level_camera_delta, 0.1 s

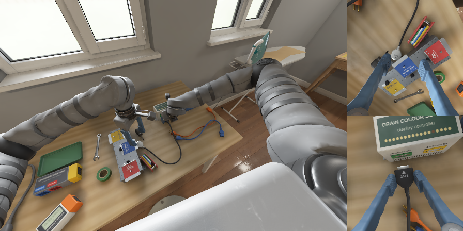R -44 567 475, -23 87 43, 88 0 47, 38. L -165 456 281, 0 100 0, -34 0 -94, 60. Camera 625, 0 75 67, 100 0 0

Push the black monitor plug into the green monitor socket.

R500501501500500500491 L500500500500500500500
